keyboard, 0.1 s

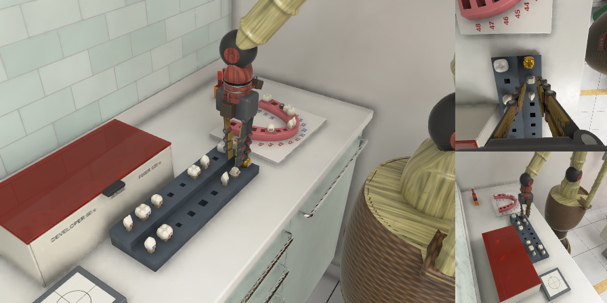R 23 617 861, -1 100 0, 81 1 -58, 26. Camera 710, 0 58 82, 100 0 0

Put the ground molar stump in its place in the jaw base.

> f10
